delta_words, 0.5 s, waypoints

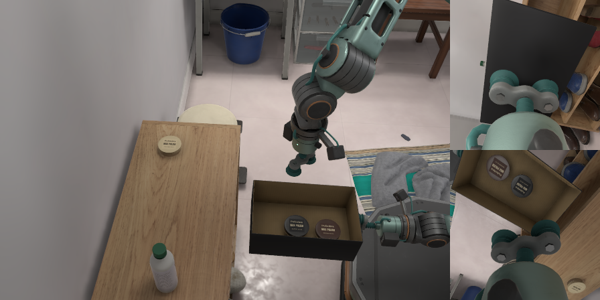R 161 710 589, 1 100 -1, -73 0 -68, 40. L 315 910 567, -100 -1 7, -1 100 0, 0. Camera 1419, 0 75 66, 100 0 0

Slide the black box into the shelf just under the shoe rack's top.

R right 0 L left 5 down 58 tipaway 0
